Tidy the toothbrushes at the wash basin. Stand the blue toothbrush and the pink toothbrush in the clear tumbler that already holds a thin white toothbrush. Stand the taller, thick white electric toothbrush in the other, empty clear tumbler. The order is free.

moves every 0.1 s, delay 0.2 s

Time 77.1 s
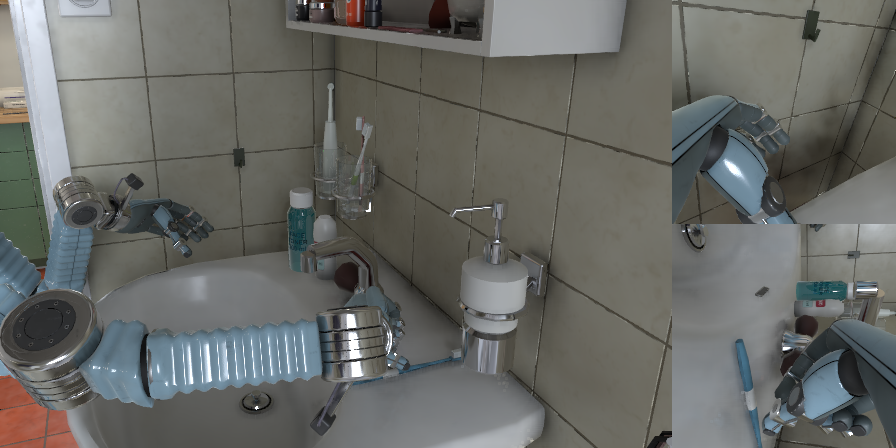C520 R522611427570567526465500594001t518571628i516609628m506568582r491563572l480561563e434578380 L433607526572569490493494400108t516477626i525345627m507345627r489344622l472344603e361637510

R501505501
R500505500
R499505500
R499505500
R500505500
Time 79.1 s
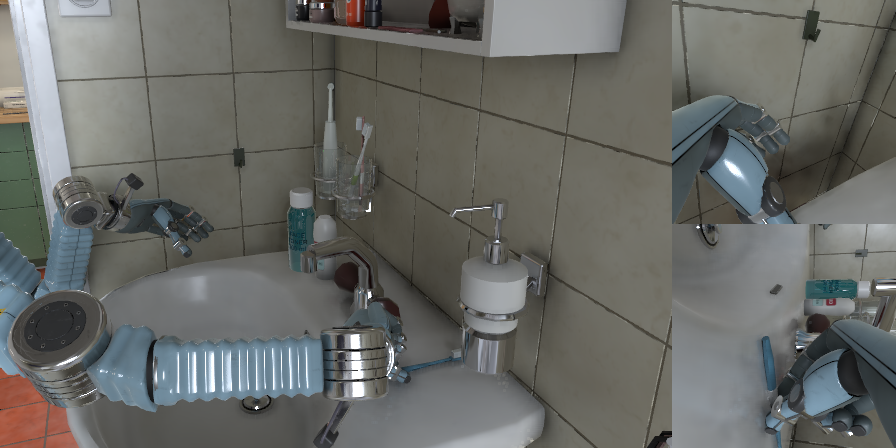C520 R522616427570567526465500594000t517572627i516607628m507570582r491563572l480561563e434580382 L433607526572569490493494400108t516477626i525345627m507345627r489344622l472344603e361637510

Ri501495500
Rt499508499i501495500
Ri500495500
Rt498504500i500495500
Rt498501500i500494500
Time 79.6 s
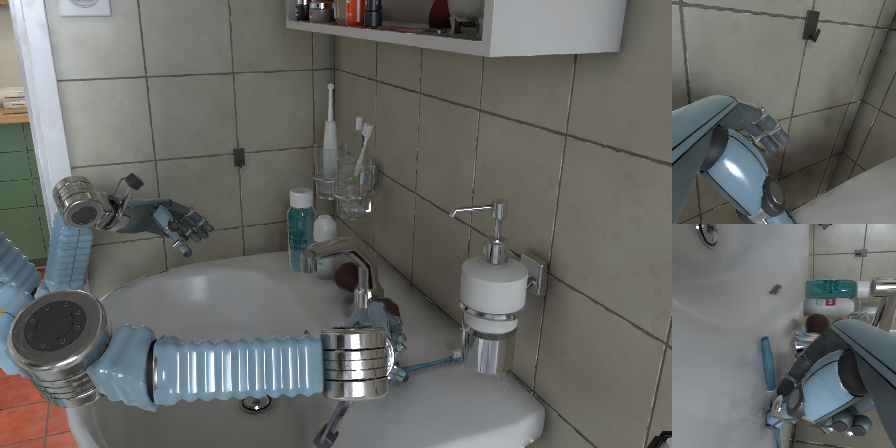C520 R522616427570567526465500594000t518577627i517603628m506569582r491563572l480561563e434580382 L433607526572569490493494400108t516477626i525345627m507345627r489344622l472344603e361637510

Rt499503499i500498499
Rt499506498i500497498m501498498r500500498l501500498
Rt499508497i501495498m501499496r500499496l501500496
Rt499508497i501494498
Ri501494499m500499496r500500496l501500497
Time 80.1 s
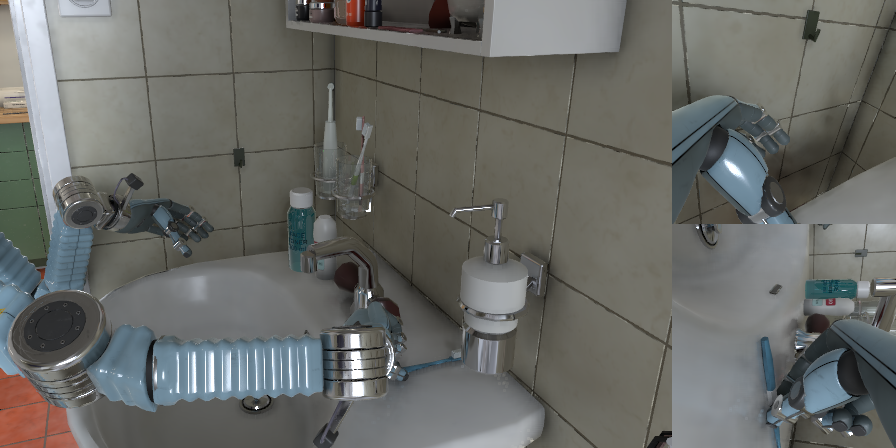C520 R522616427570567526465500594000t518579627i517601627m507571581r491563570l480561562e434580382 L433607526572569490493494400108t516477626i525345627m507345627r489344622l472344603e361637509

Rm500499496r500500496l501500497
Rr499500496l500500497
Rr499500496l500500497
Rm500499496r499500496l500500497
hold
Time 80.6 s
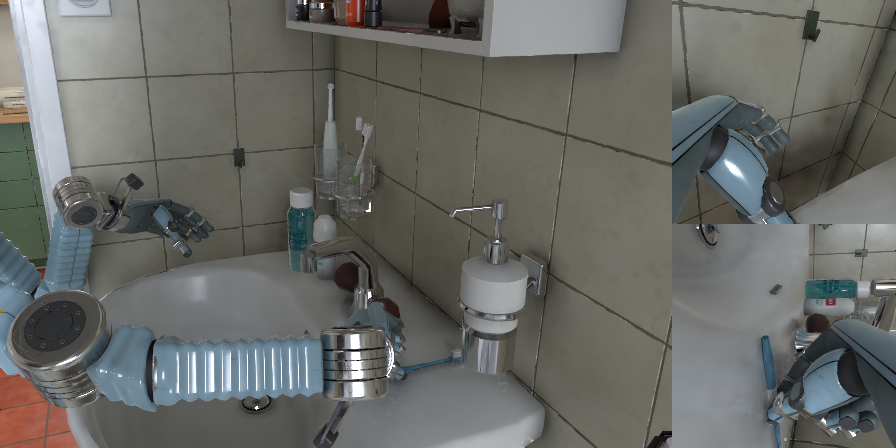C520 R522616427570567526465500594000t518580626i518601627m507571580r491562564l479561556e434580382 L433607526572569490493494400108t516477626i525345627m507345627r489344622l472344603e361637509

Rr500501497l500501497
hold
hold
Rr499502498l500500498
hold
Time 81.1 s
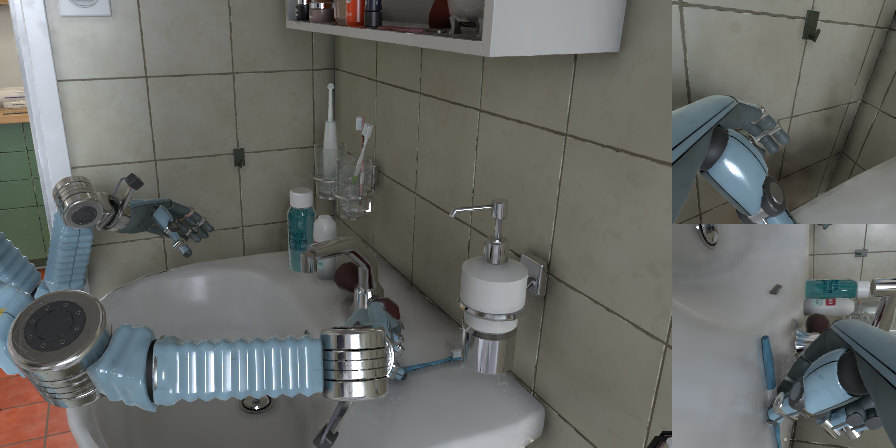C520 R522616427570567526465500594000t518580626i518601627m506571580r491563560l478562552e434580382 L433607526572569490493494400108t516477626i525345627m507345627r489344622l472344603e361637510

R499500500500502500500
R497501499500505500500
R493501497500508500500
R490500496500511500500
R488500496500513500500
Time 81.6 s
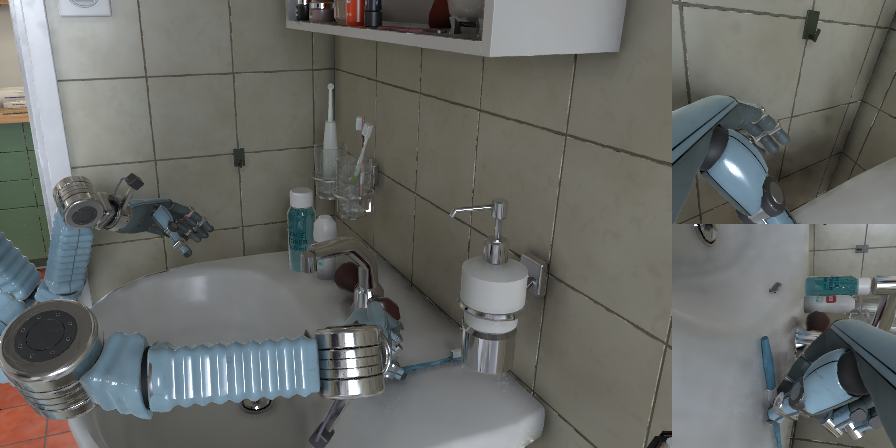C520 R522616427571567522470500595000t518580626i518601627m506571580r490564558l478562551e430583374 L433607526572569490493494400108t516477626i525345627m507345627r489344622l472344603e361637510

R488500497500514500500
R488500497500514500500
R488501497501514500500
R488501497501513500500
R489500497500513500500
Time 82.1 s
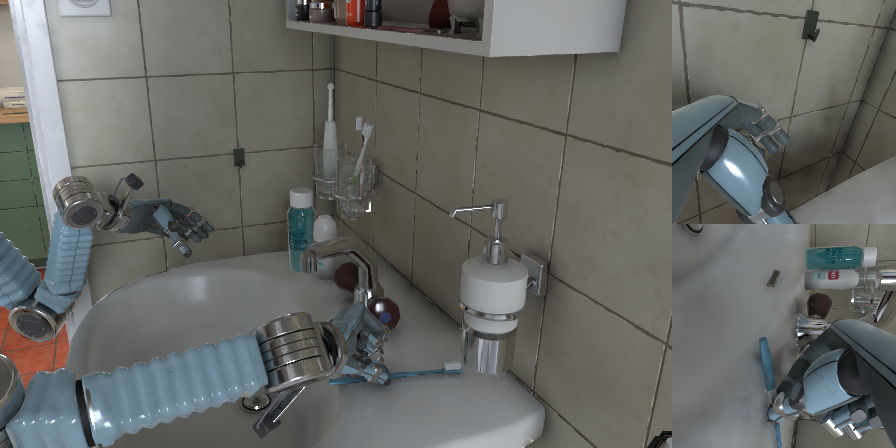C520 R516616424574567503495501600000t518581626i518601627m506571580r490564558l478562551e418583355 L433607526572569490492494400108t516477626i525345627m507345627r489344622l472344603e361637509

R491500497500511500500e491475486
R493500498500508500500e494478491
R495500499500505501500t500503499i500497499m500499498
Rt500501500i500499500m500500499
R499500500500501500500t500498500i500502500m500499500
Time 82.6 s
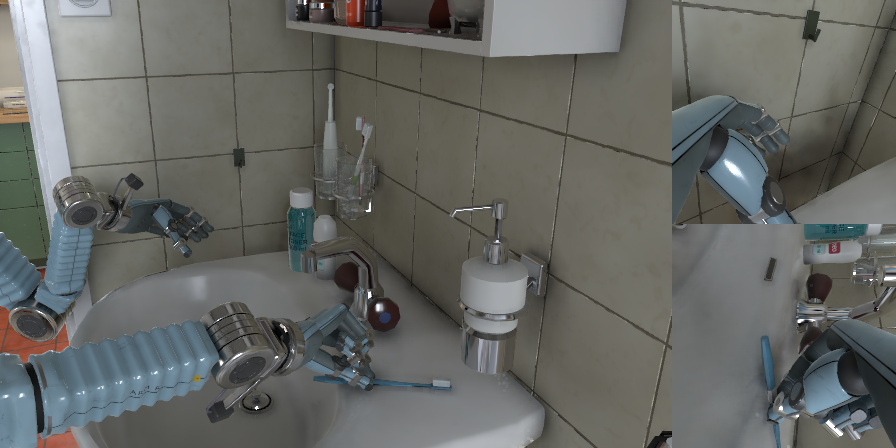C520 R511616422573567488516500599000t518581626i518601627m506571580r490564558l478562551e413572349 L433607526572569490493494400108t516477626i525345627m507345627r489344622l472344603e361637509

Rt499494501i499504500m500500499
Rt499492500i499506500m500499500r500500502l500500502
Rt499492500r500500505l501499505
Rt498492499i499502500m501499501r500499505l502497506
Rt499493499r500499508l501500505
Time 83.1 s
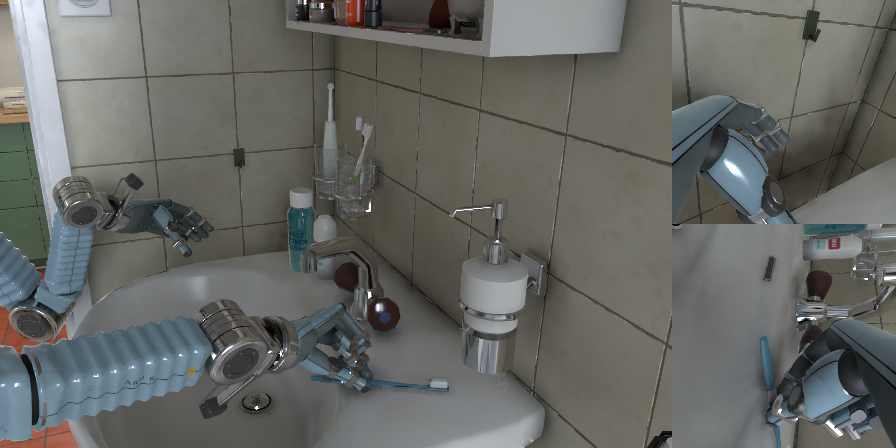C520 R511616422573567487517501598000t517575626i517606627m506571581r490564559l478562552e413572349 L433607526572569490493494400108t516477626i525345627m507345627r489344622l472344603e361637510

R501496500t499495499m500499501r500500505l501501504
R504487499t500500501i500499500m500499500r500501504l501501504
R512481497t500501503i500503500r500500503l501500502
R524482495501500502500t500501501i500503500r500500503l501500502
R535487493501500503500t500498500l501500502
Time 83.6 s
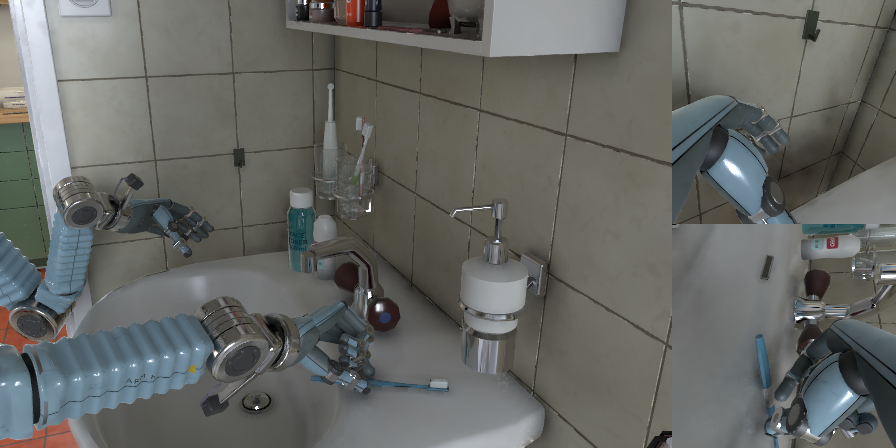C520 R512613421573567487517500598004t516568626i516607627m507569582r490564568l479561560e414571349 L433607526572569490493494400108t516477626i525345627m507345627r489344622l472344603e361637509

R539494492500500504500t501502498r500500502
R534498493500500503500t500503498
R526499495501500502500l501500501
R516499497
hold
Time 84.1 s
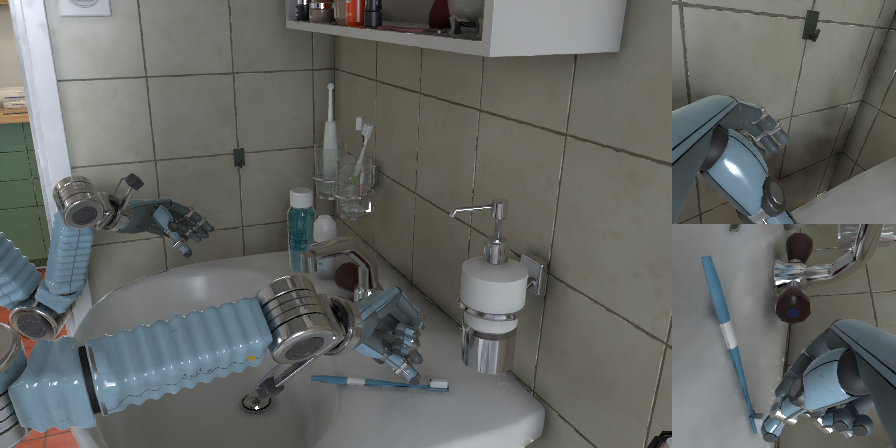C520 R530609418569572488517500599008t517566627i516610627m507570582r491563572l479561562e426578364 L433607526572569491493494400108t516477626i525345627m507345627r489344622l472344603e361637510

R501499499499501500500
hold
hold
hold
Rm500499500
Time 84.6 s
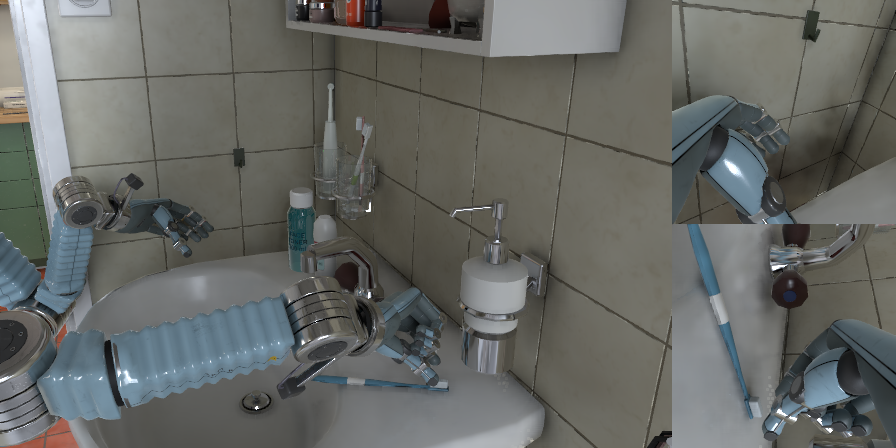C520 R533608417568572488517500599007t517566626i516610627m507570581r491563572l479561563e427578366 L433607526572569490493494400108t516477626i525345627m507345627r489344622l472344603e361637509

hold
hold
Rt500501500
hold
Rm499499500
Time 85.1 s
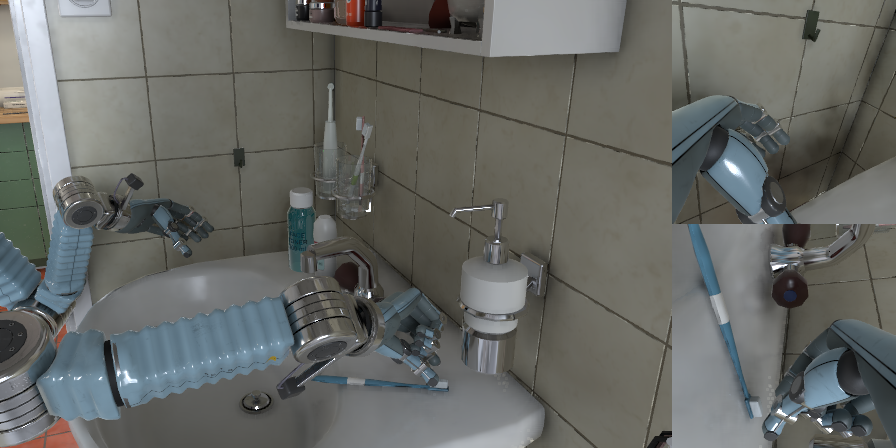C520 R533608417568572488517500598007t517566626i516610627m507570581r491563572l479561563e427578366 L433607526572569490493494400108t516477626i525345627m507345627r489344622l472344603e361637509

hold
hold
hold
hold
hold
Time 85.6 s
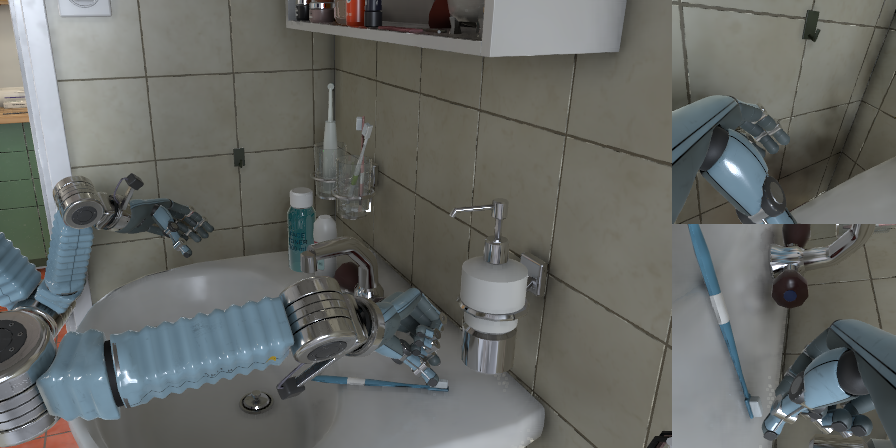C520 R533608417568572488517500598007t517567627i516610627m506570581r491563572l479561563e427578366 L433607526572569490492494400108t516477626i525345627m507345627r489344622l472344603e361637509

Rt499501500
Rm501499500
hold
hold
hold
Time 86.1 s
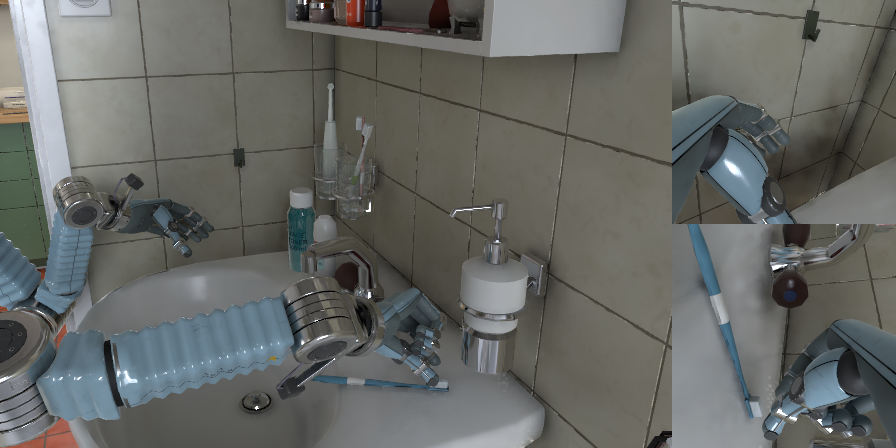C520 R533608417568572488517500598006t517567627i516610627m506569581r491563572l479561563e427578366 L433607526572569490493494400108t516477626i525345627m507345627r489344622l472344603e361637509

hold
hold
hold
Rm499500500
hold
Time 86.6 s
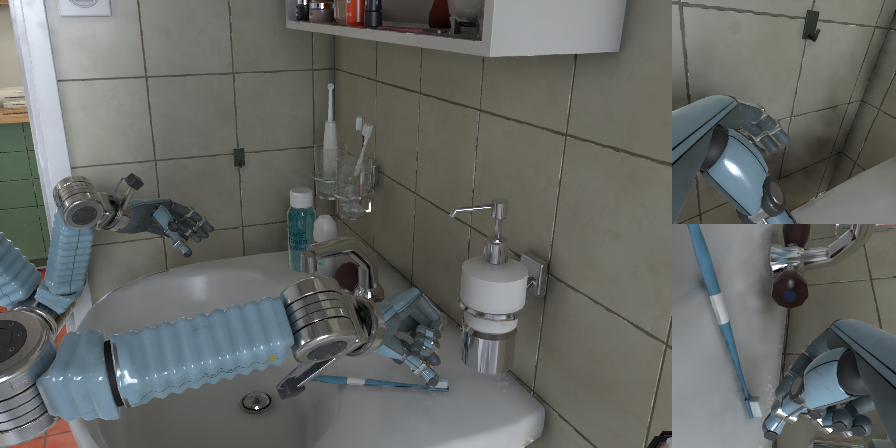C520 R533608417568572488517500598006t517567627i516610627m507569581r491563572l479561563e427578366 L433607526572569490493494400108t516477626i525345627m507345627r489344622l472344603e361637509

hold
hold
hold
hold
R501501501
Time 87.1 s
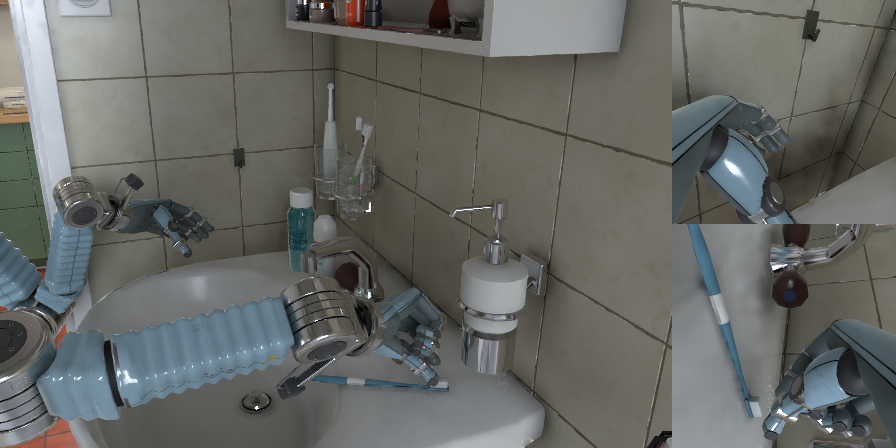C520 R533608417568572488517500598006t517567627i516610627m506569581r491563572l479561563e427578366 L433607526572569490493494400108t516477626i525345627m507345627r489344622l472344603e361637509

R503503502m501500500
R503504502
R503503501
R502503501500499500500
R501505501
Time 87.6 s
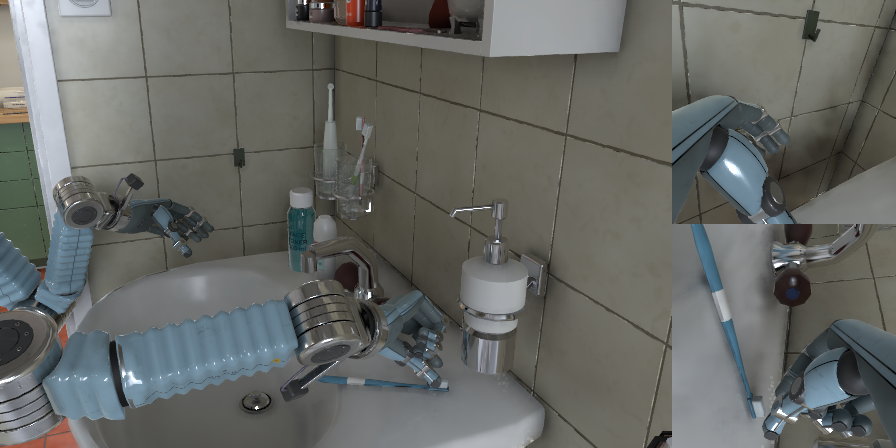C520 R534610418568572488517500598006t517567627i516610627m507569581r491563572l479561563e428579368 L433607526572569490493494400108t516477626i525345627m507345627r489344622l472344603e361637509

R501505501
R500505500
R500505500
R500506500
R500505500
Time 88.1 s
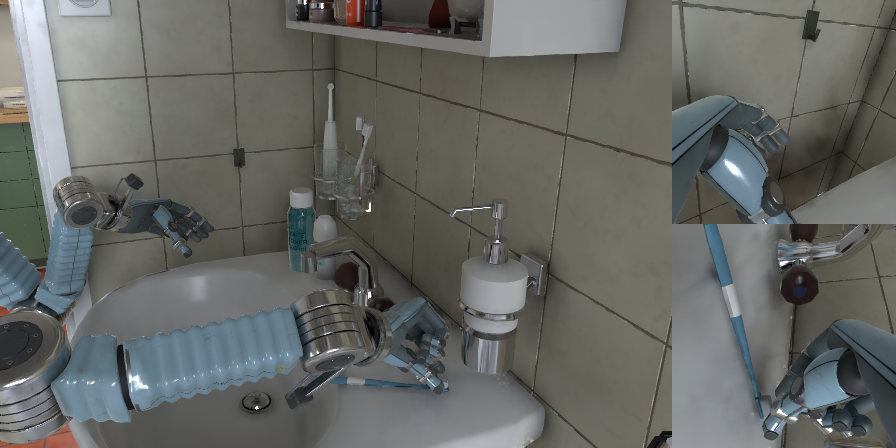C520 R534613418568572488516500599006t517567627i516610627m507569581r491563572l479561563e429580369 L433607526572569490493494400108t516477626i525345627m507345627r489344622l472344603e361637509

R499505500
R499505500t500500499m499500500
R500505500
R500504500
R500499500t500499500
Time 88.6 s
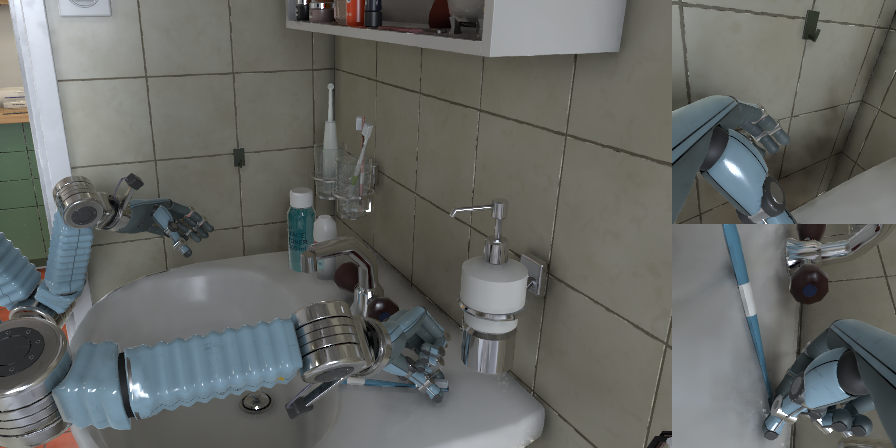C520 R535616418568572489516500599006t517567626i516610627m506570581r491563572l479561563e428582370 L433607526572569490493494400108t516477626i525345627m507345627r489344622l472344603e361637509

hold
hold
R499500500
Rt499500500
Rm501499500
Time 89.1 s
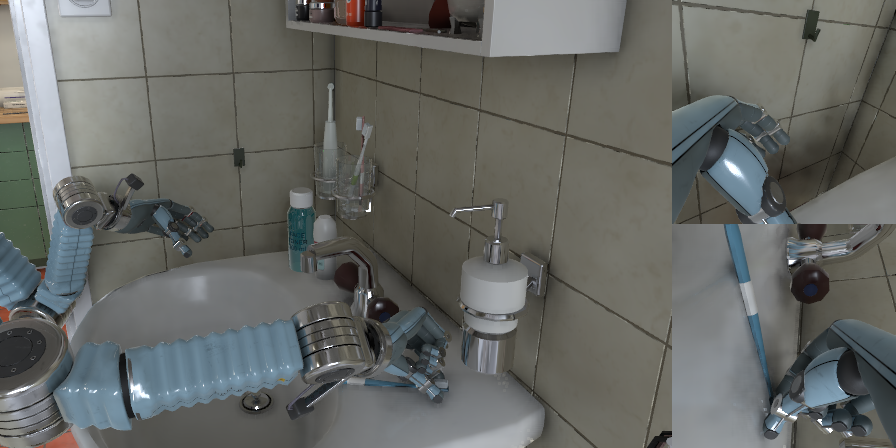C520 R535616418568572488516500599006t517567626i516611627m506570581r491563572l479561563e428582370 L433607526572569490493494400108t516477626i525345627m507345627r489344622l472344603e361637509

Rt499502501i500495500
Rt499505500
Rt499506500i500495500
Ri500495500
hold
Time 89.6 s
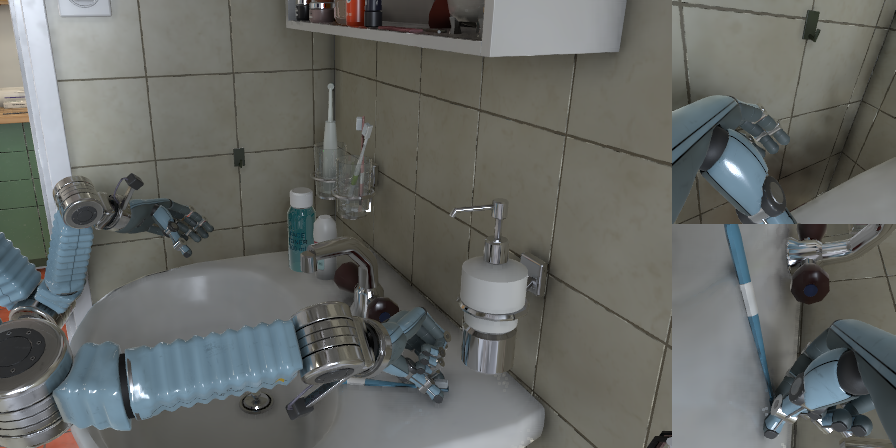C520 R535616418568572489516500599002t517570627i516608627m507569581r491563572l479561563e428582370 L433607526572569490493494400108t516477626i525345627m507345627r489344622l472344603e361637509

Ri501495500
Ri501495500
Rt499507499i501495500
Rt498506499i500495500
Rt498503499i500495500
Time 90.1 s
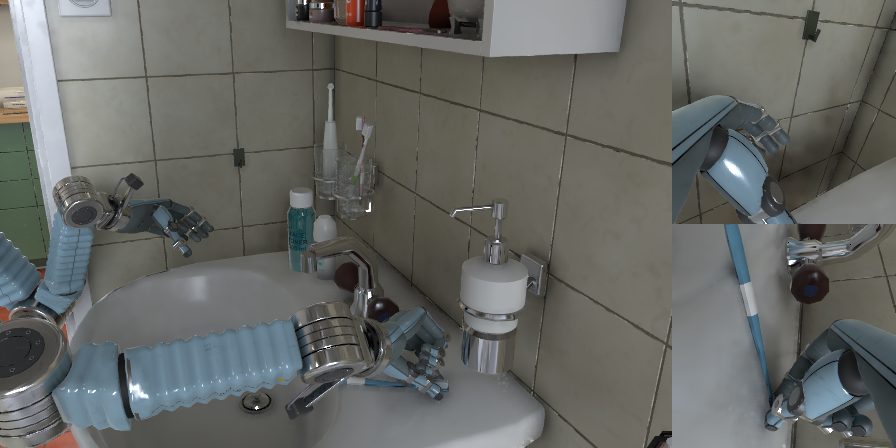C520 R535615418568572488517500599000t518576627i517603627m506567582r491563572l479561563e428582370 L433607526572569490493494400108t516477626i525345627m507345627r489344622l472344603e361637509

Rt499495501i500496499m501500499r500500499l501500499
Rt499498500i501493498m501499496r500499496l501500496
Rt499502499i501490497m501499496
Rm501499496r500500496l501500496
Rt499504496m501499496r500500496l501500497
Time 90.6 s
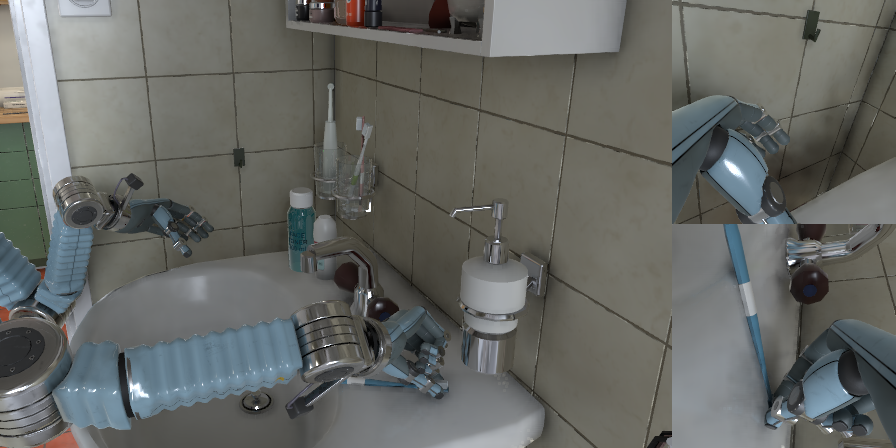C520 R535615418568572488516500599000t518576627i517600627m507568581r491563569l480561560e428582370 L433607526572569490493494400108t516477626i525345627m507345627r489344622l472344603e361637510

Rt499507496i502490498r500500496l501500497
Rm501499496r499500496l500500497
Rt498506498m501499496r499500496l500500497
Rr499500496l500500497
Rl500501497
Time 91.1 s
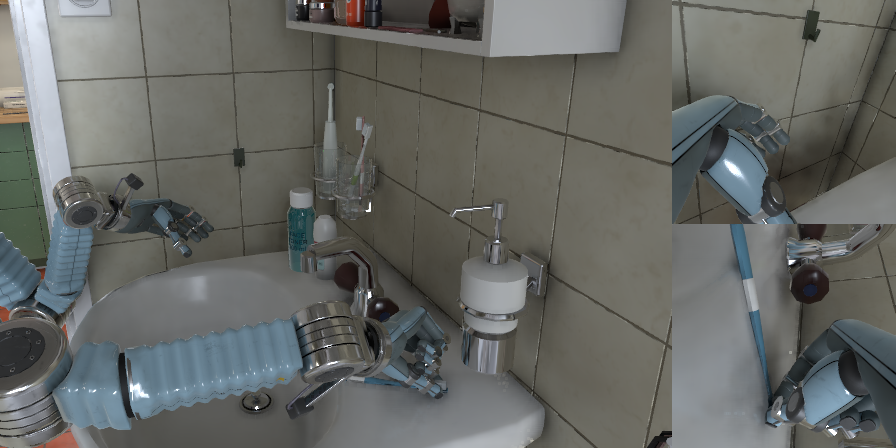C520 R535615418568572488516500599000t519577625i518599627m507566580r491562563l479561555e428582370 L433607526572569490493494400108t516477626i525345627m507345627r489344622l472344603e361637509

Rr500501497
hold
hold
Rr499502499l501500499
R499500500
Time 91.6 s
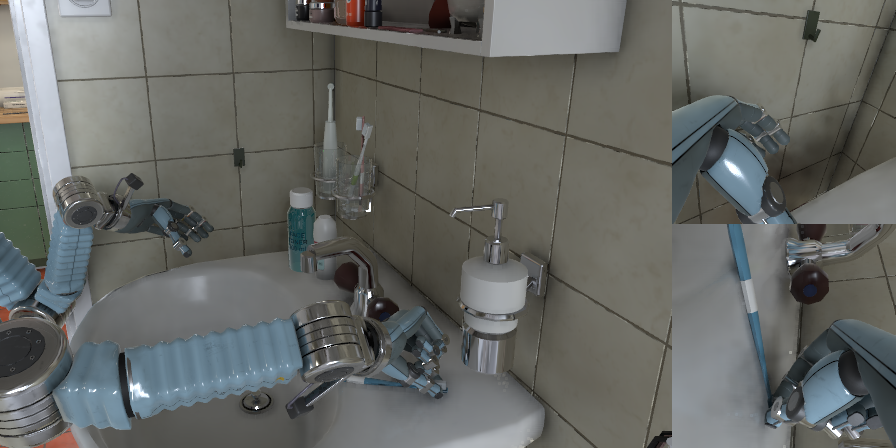C520 R535615418568572488516500599000t518576626i518598627m507566580r491562559l478562552e428582370 L433607526572569490493494400108t516477626i525345627m507345627r489344622l472344603e361637509

R496495499
R493487497500500499500r500501499
R490478493500500498500t498503498i500495499l500500499
R487474491500501497500t498502499i500497500
R483469491500502493500l501500500
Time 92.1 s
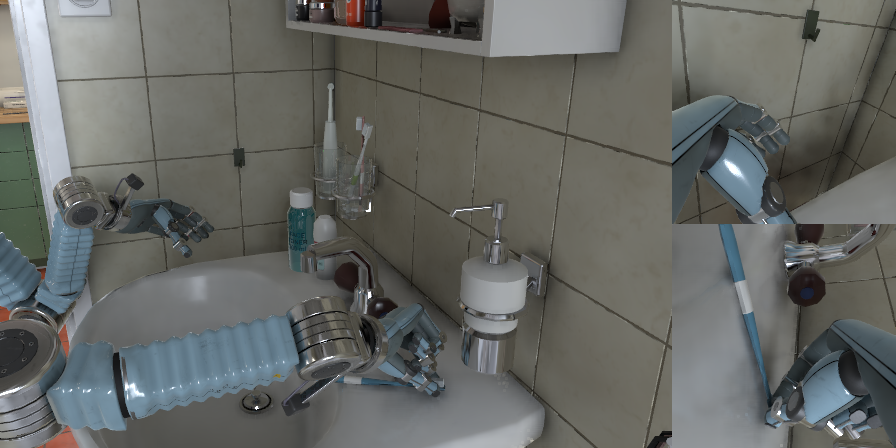C520 R533612417569572488517500599000t519576626i518598627m507566580r490564558l478562551e426579365 L433607526572569490492494400108t516477626i525345627m507345627r489344622l472344603e361637509

R478463494500502490500i500496499m501499496r499501501
R474461505499502488500e476472470
R472463516499502486500t498504499i501494499
R472467522499502486500i501495499
R473470522499502488500r500500499
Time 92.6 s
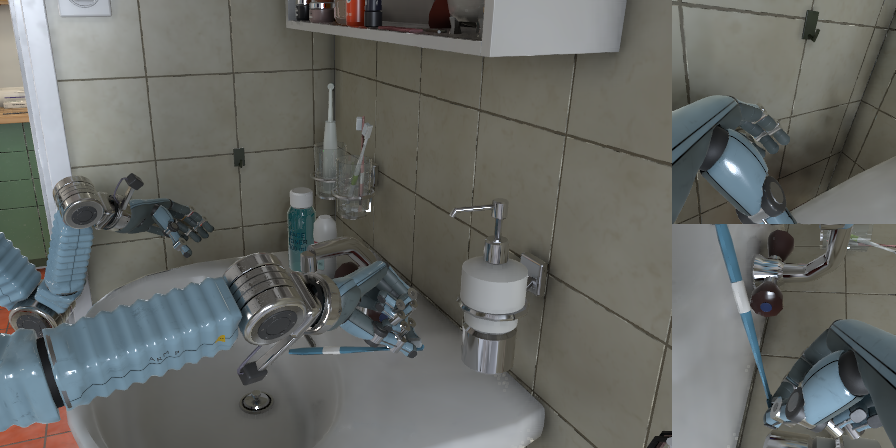C520 R522593415579559484521499598000t519575626i517599627m507565580r490565558l478563551e414567349 L433607526572569490492494400108t516477626i525345627m507345627r489344622l472344603e361637509

R473470523499501489500t498505498i501494498e490492492 Le501500500
R472469525499502487500t498506497i501493498e493509494
R473468524499503486500t498507497i501492498e498517497 Le501500500
R474463525500503485500i501491497e503520501
R477466527499503485500i501492498
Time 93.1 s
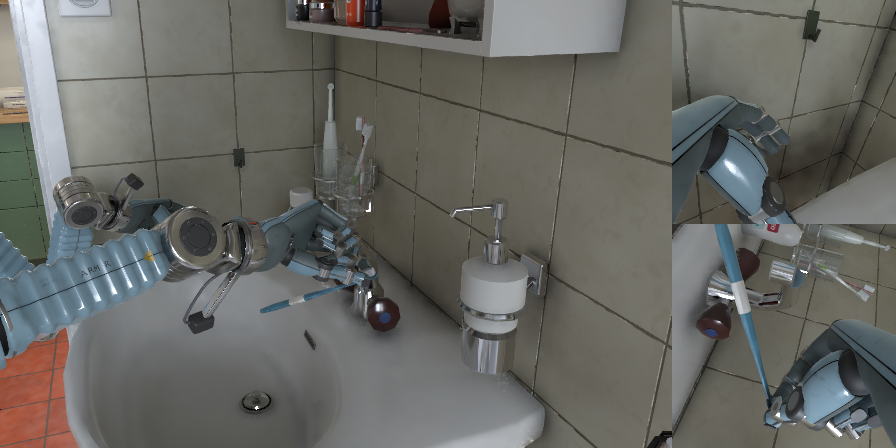C520 R508575428591537479524495597000t519576626i518598627m507565580r490564558l478562551e409564345 L433607526572569490492494400108t516477626i525345627m507345627r489344622l472344603e360637509

R479463528499503483500t497505498i501493498
R481464530499503483500i501494498
R485466533499504483500i501493498
R487467535499504483500t497506498i501492498
R489466536498503483500t497507497i501491497
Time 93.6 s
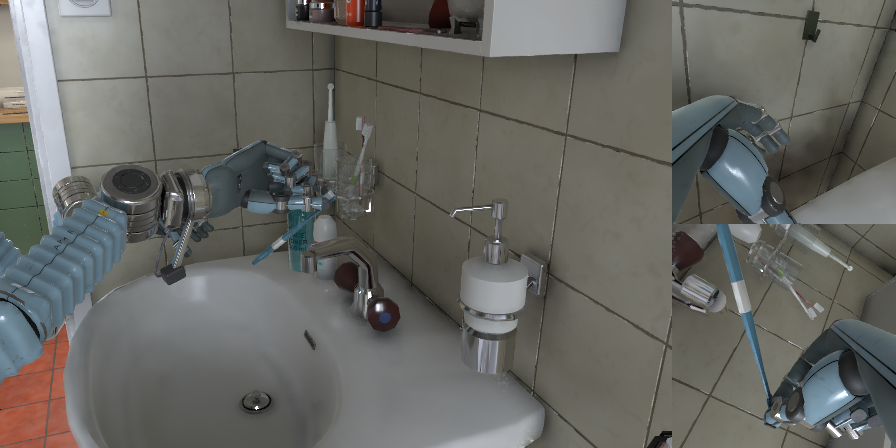C520 R496554443596508473528489595000t519576626i518598627m507565580r490564558l478562551e419576355 L433607526572569491493494400108t516477626i525345627m507345627r489344622l472344603e361637509

R492467537498503483500
R494468538499503483500i502490497
R495469538499503483500i502490498
R496469538498503483500
R498471540498503483500
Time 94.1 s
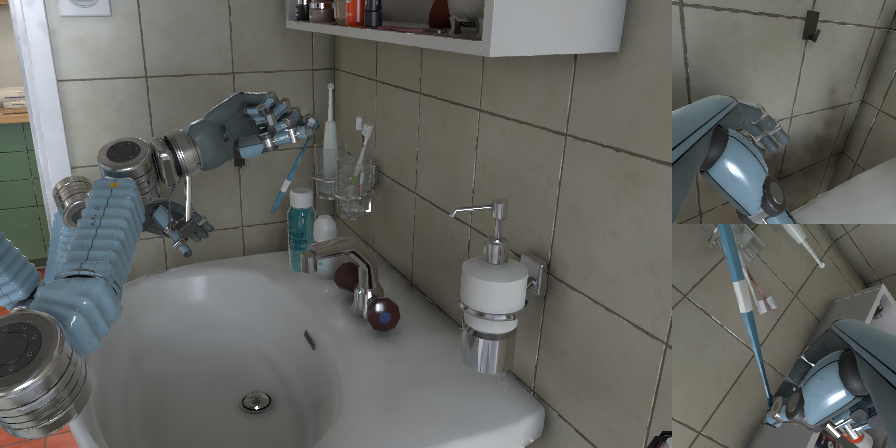C520 R492535463592478467530482594000t519576626i518598627m507565580r490564558l478562551e433581378 L433607526572569491493494400108t516477626i525345627m507345627r489344622l472344603e361637509

R502476543498503483500
R507483545499503485500
R510491543499502486500e504503542
R510497537498501489500
R508499527498501492500
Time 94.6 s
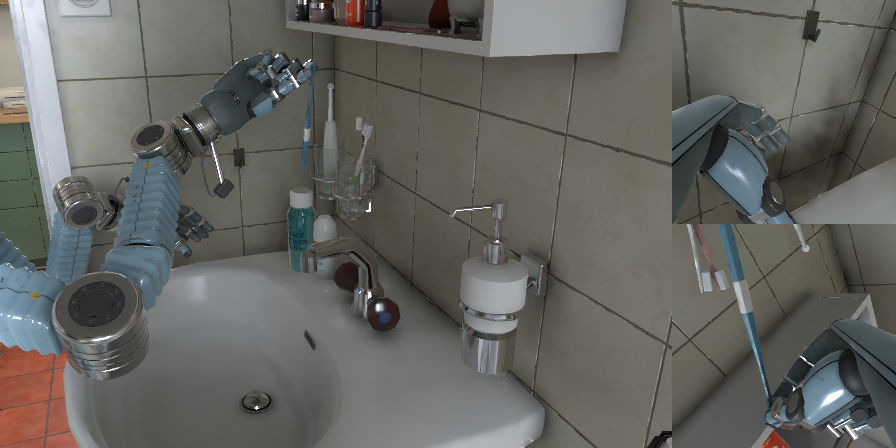C520 R492520486578451461530475592000t519576626i518598627m506565580r490564558l478562551e438582404 L433607526572569491493494400108t516477626i525345627m507345627r489344622l472344603e361637509

R506500516499500495500
R503501507
Rt498506498i501492498
Rt497504499i500495499l500500499
Rt497503499i500496499
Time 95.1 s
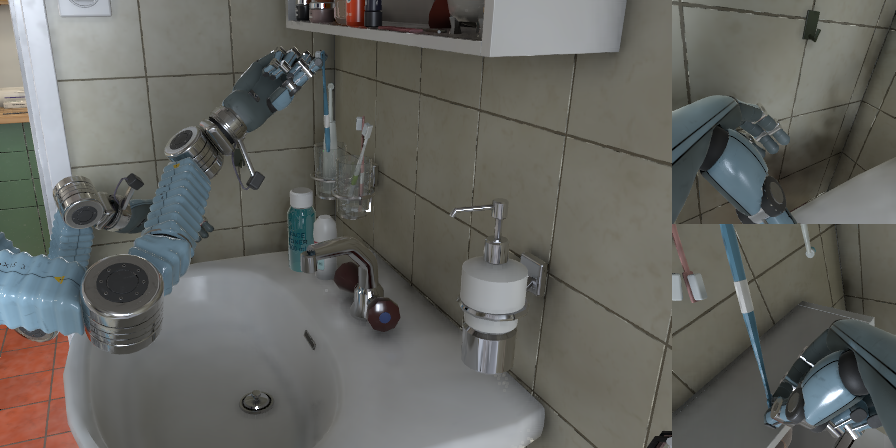C520 R495519496572442461529474592000t519576626i518598627m506565580r490564558l478562551e438583412 L433607526572569491493494400108t516477626i525345627m507345627r489344622l472344603e361637509

Rr500500501l501500500
Rl501500501
hold
hold
hold
